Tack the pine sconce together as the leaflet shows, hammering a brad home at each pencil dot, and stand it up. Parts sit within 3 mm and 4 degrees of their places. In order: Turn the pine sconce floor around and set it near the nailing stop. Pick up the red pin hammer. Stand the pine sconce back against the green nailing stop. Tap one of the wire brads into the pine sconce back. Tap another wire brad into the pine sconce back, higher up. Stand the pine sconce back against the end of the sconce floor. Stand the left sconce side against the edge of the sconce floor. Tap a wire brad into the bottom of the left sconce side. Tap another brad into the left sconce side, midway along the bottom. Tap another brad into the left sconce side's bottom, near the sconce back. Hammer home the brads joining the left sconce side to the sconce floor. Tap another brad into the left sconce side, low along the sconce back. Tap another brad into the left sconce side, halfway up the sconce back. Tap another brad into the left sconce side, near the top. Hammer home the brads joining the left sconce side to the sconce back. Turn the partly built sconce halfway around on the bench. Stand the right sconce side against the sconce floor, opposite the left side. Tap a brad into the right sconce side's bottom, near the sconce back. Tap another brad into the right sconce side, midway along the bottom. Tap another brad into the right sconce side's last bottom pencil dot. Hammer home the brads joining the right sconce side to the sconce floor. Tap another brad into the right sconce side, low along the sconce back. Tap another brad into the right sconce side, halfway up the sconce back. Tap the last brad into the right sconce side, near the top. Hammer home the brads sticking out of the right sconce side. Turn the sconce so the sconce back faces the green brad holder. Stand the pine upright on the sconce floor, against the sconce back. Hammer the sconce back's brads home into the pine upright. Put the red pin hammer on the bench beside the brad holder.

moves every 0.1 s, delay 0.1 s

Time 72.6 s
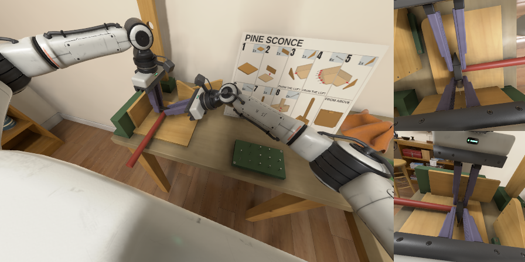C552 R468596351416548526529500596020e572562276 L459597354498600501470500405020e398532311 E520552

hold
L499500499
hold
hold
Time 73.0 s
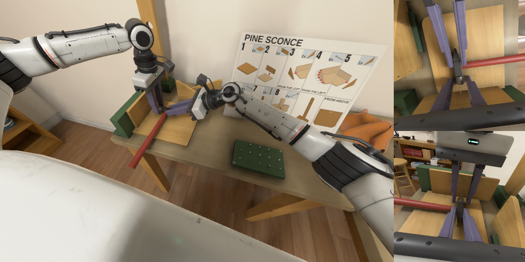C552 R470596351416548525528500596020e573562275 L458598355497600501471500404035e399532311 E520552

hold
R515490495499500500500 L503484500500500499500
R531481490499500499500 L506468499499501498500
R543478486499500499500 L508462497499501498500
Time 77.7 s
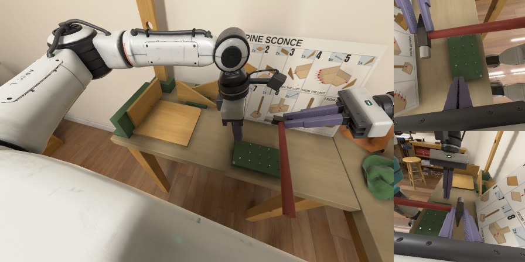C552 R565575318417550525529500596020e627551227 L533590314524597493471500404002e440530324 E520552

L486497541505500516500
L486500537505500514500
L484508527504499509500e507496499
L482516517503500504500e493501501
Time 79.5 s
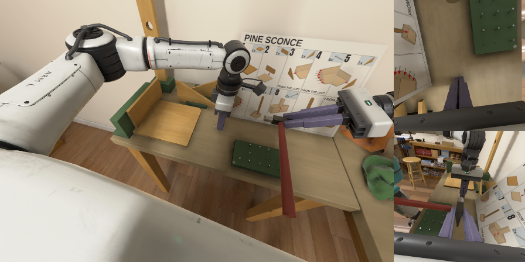C552 R565575318417550525529500596020e627551227 L522604334500600500471500404008e448531324 E520552

hold
hold
hold
L496499501
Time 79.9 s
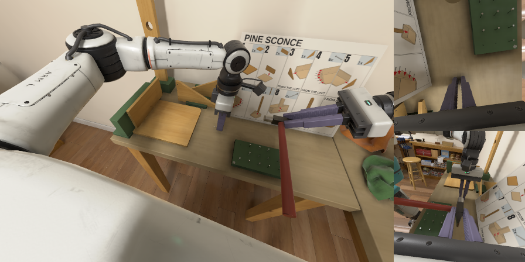C552 R565575318417550525529500596020e627551227 L522604334500600500471500404010e448531323 E520552

L489499503
L488500504
L494502502
hold
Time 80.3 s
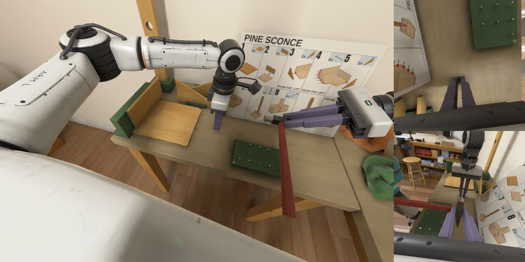C552 R565575318417550525529500596020e627551227 L519603335501600500471500404010e444531324 E520552

hold
L500500500500500500490
hold
hold
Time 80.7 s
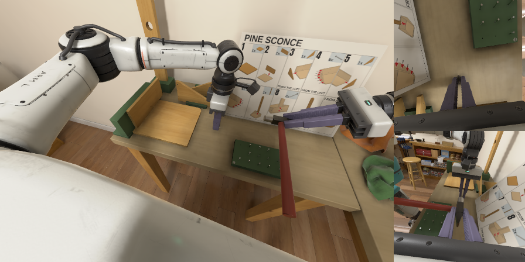C552 R565575318417550525529500596020e627551227 L519604335500600500471500404008e444531324 E520552

hold
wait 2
L496486501
R496499501 L490473503
R475498509 L475473506e477485499
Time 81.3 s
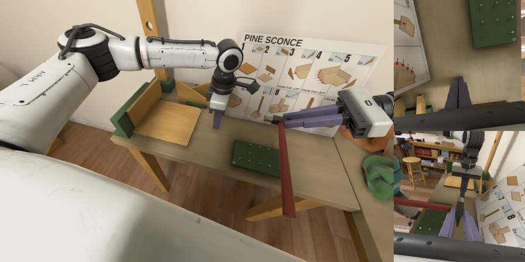C552 R565575318417550525529500596020e627551227 L518602335500600500471500404001e443530324 E520552

R452498518 L457482509500500501500e462487497
R440497522 L446487512500500501500
R440496522 L442488513500500501500
R441497521 L441488513
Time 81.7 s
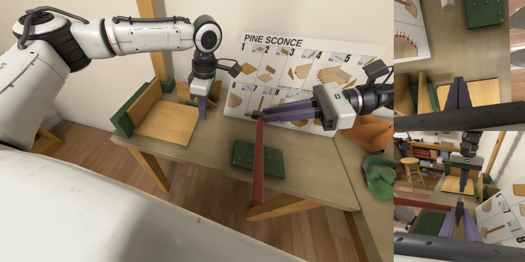C552 R548574324417550525529500596020e623552236 L501592339500600500471500404001e428525322 E520552

R441497522 L440488513500500502500
R441496522 L440488513e458497482
R442496522 L441488513500500502500e459497479
R442497522 L441488513e463499478
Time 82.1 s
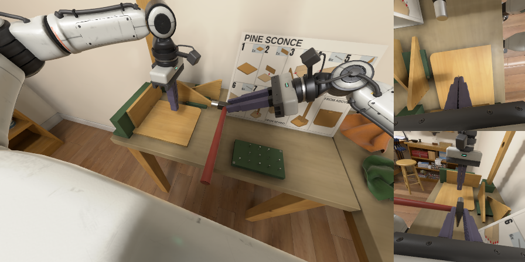C552 R521573334417550524528500596020e613553252 L475587345499600501471500404001e406525315 E520552

R442498522 L444490511500500502500e470501480
R446503520 L466494507
R452510517
R460521514 L500499501
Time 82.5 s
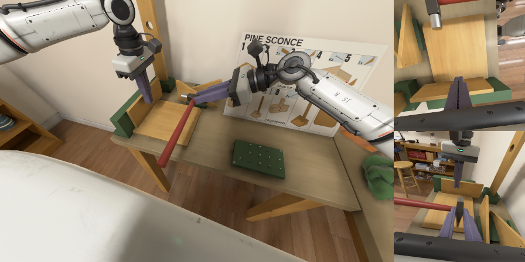C552 R496573343417550524528500596020e597551268 L453583350498600501471500404001e393525307 E520552

R468527511
R482518506
R495506502
L501500499
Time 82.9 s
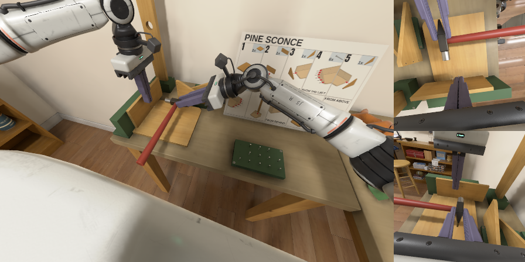C552 R482582348417550525528500596020e586555273 L453582350497600501471500404001e393525307 E520552

hold
R499500501 L500501502
R493499503 L500502510
R485499504 L500503518
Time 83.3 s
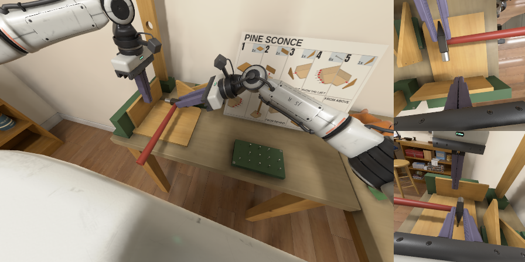C552 R482582348417550525529500596020e585555273 L453582350497600501471500404001e393525307 E520552

R482499505 L499503517
R482500506 L497502510
R485501505 L496501505
R489503503 L495500503
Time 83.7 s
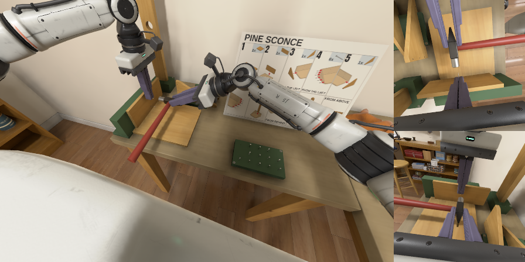C552 R474582350417550525528500596020e578554276 L452584356497600500471500404001e396525309 E520552

R495502501
R498500500
hold
R500500500499499501500
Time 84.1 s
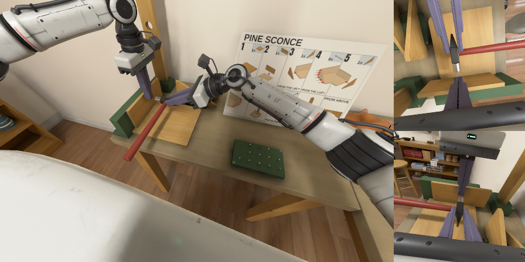C552 R471583351417550525529500596020e575555277 L452584357498600500471500404001e395525309 E520552

R500500500
hold
hold
hold
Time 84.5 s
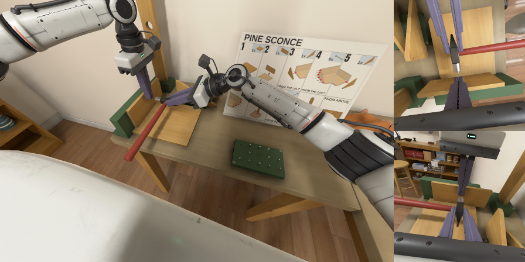C552 R471583351417550524528500596020e575555277 L452584357498600500471500404001e395525309 E520552

R496499501
R492499502
R489498502500500501500
R488498502500500502500
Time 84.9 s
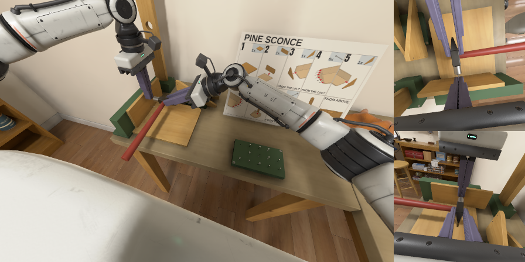C552 R469583352416550524528500596020e573555278 L452584357498600500471500404001e395525309 E520552

R486499502500500503500
R482498503
R481497502 L496500501
hold
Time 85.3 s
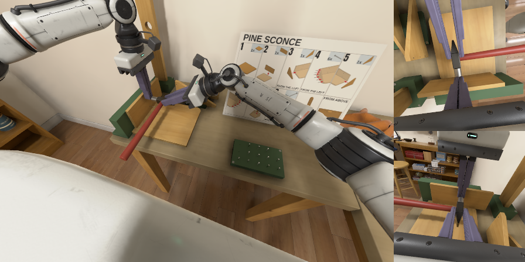C552 R467584353416549524527500596020e570555278 L451584357497600501471500404001e395525309 E520552

R488496500
R492497499500501502500
R493497499
R493497498500499502500
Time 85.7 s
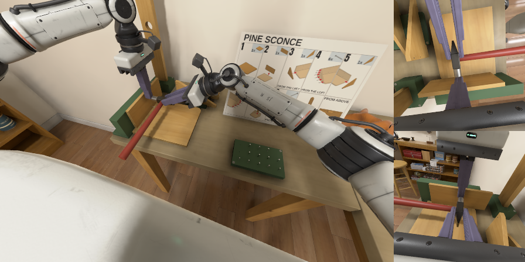C552 R468583353417550525529500596020e571554278 L451583357498600501471500404000e395525309 E520552

L496501501
hold
hold
R499500500499500500500 L499500500500500500500
hold
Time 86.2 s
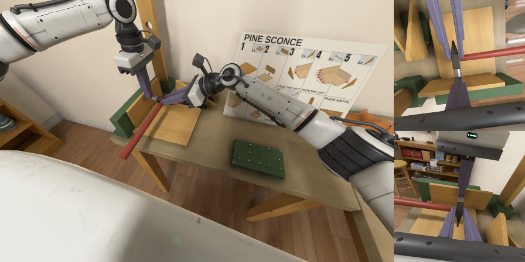C552 R468583353417550525529500596020e572554278 L452583357498600501471500404000e395525309 E520552

hold
hold
hold
R508498496500499502500
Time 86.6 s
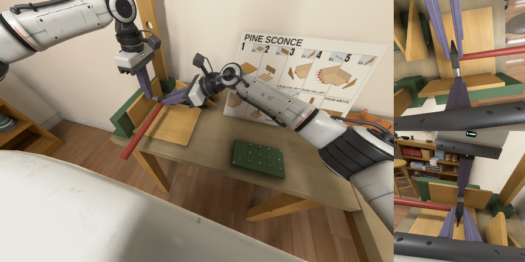C552 R468584353418551525529500596020e572554278 L452583357498600501471500404000e395525309 E520552

R520497492 L499499500500500500520
R536497488 L501491499
R545495484 L506483498500500500524
R552494481 L518480495
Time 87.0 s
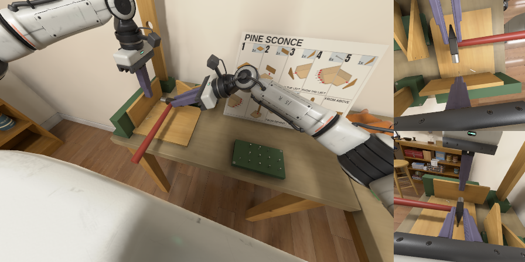C552 R480583349417550525529500596020e581555275 L452581357499600500471500404000e396525309 E520552

R555494480 L528481492500500500500
R555494480 L534482489500500499500
R555494479 L535484489
R555494479 L522491493
